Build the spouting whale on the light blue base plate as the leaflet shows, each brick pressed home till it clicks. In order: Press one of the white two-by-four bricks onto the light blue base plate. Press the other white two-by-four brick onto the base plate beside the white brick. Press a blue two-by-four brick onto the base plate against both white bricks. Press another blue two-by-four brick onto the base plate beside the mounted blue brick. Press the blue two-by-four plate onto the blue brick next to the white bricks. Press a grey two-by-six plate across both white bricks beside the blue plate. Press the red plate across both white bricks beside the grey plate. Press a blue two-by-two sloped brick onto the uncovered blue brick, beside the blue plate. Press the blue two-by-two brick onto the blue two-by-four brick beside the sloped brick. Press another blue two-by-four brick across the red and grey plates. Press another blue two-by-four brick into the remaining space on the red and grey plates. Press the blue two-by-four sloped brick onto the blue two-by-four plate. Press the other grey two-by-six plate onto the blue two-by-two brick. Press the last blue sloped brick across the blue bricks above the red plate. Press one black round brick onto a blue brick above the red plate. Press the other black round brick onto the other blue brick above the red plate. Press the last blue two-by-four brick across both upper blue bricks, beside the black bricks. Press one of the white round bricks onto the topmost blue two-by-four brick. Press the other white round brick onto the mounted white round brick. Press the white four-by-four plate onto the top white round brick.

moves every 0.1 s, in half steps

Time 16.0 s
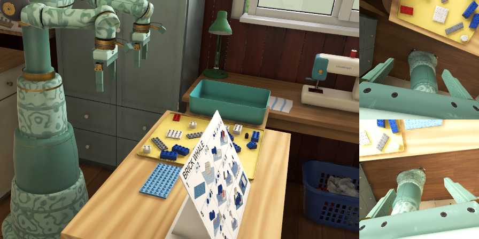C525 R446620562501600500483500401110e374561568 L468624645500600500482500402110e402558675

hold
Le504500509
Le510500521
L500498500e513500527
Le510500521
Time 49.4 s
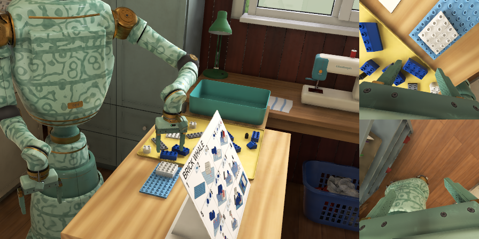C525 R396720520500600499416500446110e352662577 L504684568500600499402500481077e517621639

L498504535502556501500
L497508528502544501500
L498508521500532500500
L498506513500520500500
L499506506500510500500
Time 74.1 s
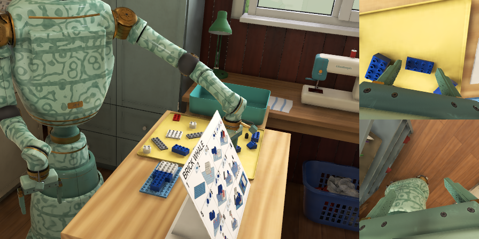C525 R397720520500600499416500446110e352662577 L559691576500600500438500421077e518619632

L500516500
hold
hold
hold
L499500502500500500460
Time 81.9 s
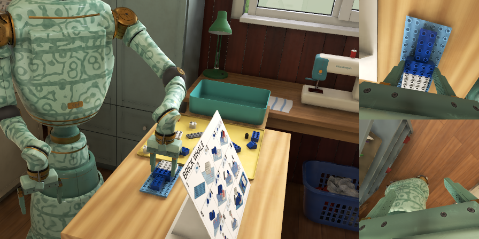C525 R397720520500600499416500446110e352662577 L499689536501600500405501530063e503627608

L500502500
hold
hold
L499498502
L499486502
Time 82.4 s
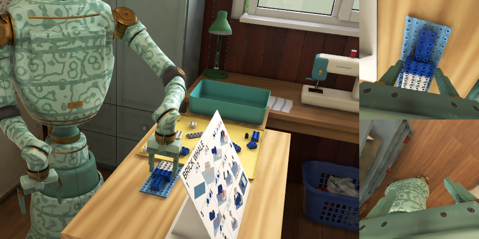C525 R397720520500600499416500446110e352662577 L499689536501600500405501530073e503627608

L500472504
L503462526500496500500
L505460556500490500500
L512466589500484500500
L518474612502478501536
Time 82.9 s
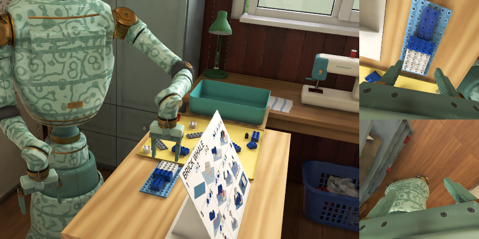C525 R397720520500600499416500445110e352662577 L500680550501600499402501521074e511624619

L523482623502474501500
L528486623502472501500
L533490622502470501500
L539494620502470501500
L546496619502470501500
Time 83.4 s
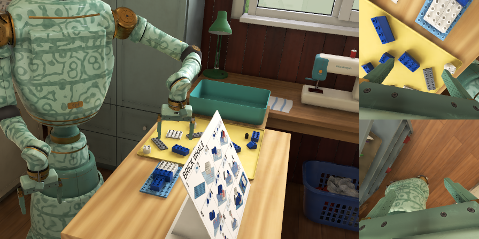C525 R397720520500600499416500446110e352662577 L509677583501600500400501494109e520615651

L551500617502470501500
L556504613502470501500
L560506608500470500500
L564510601500474500500
L564516595500478500500
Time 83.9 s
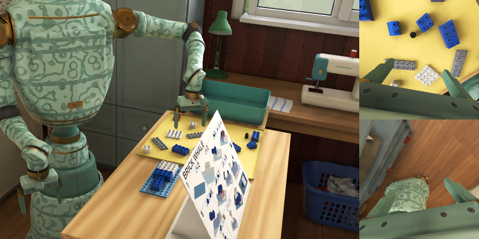C525 R396720520500600499416500446110e352662577 L525679612500600500405500469109e519597677

L556522577500480500500
L542526555500484500500
L524524532
L511518514501496498500
hold
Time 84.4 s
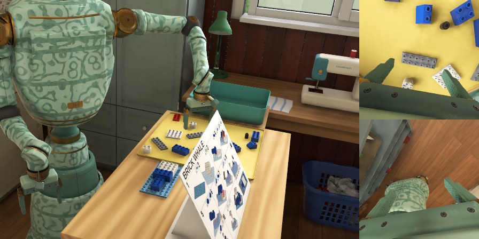C525 R397720520500600499416500446110e352662577 L533685623501600500409501459109e518590682

hold
L498500499
hold
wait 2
L500512500501498503500
L501526498
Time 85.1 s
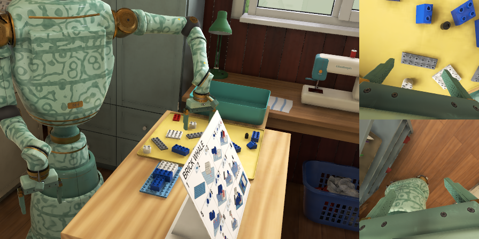C525 R396720520500600499416500446110e352662577 L533686622500600500409500459109e518591681

L500536500500498500500
L500538500
L500528500
L500516500
L499508502
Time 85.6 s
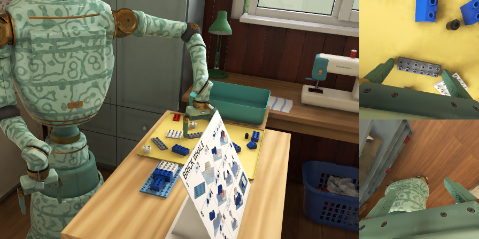C525 R397720520500600499416500446110e352662577 L533694622500600500409500458109e518597679

L499506502
hold
hold
L498498499500500500460
L498498499500500500460
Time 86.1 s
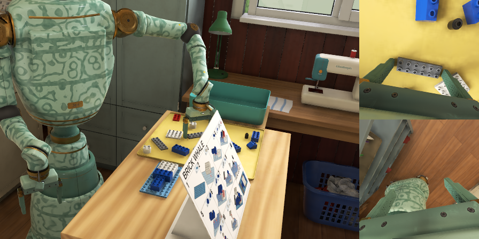C525 R397720520500600499416500446110e352662577 L533695622500600500409500458107e518597679

L500500500500500500460
L500500500500500500490
L500500500500500500490
L500500500500500500490
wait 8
L500488500
L498472499
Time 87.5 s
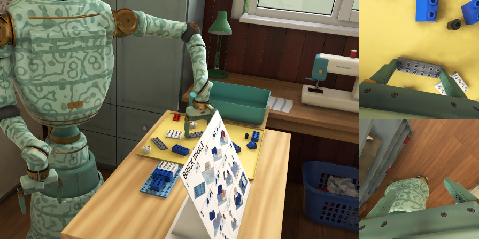C525 R397720520500600499416500446110e352662577 L533693622500600500409500458095e518597679

L491454491
L482444478
L460448451500506500500
L439460425500512500500
L434472409500520500500
